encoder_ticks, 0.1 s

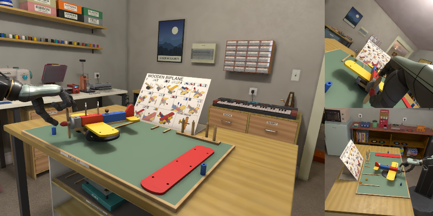R joints 4 -11 115 -63 -76 69, 464 -229 125, 16 -50 -85, 26 -81 52, 39, tips 19 17 148, 19 98 150, 8 52 89, -13 49 79. Torso joints 755. Base. Camera -340 -254 332, 89 -41 -22, -41 -91 5
2095,1918,3357,1331,1189,2831,39,19,17,148,19,98,150,8,52,89,-13,49,79,755,0,0,2048

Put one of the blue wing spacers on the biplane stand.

2095,1919,3358,1331,1189,2830,38,19,17,148,19,95,150,8,53,89,-13,48,79,755,0,0,2048
